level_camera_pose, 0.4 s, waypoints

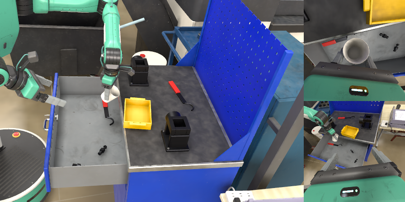R -235 661 817, 65 62 44, 57 -2 -82, 110. L -82 931 1186, -3 100 1, -23 0 -97, 58. Camera 1809, 8 62 78, 99 -13 0
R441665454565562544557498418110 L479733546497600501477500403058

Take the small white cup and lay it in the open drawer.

L473741542484598512440500420049
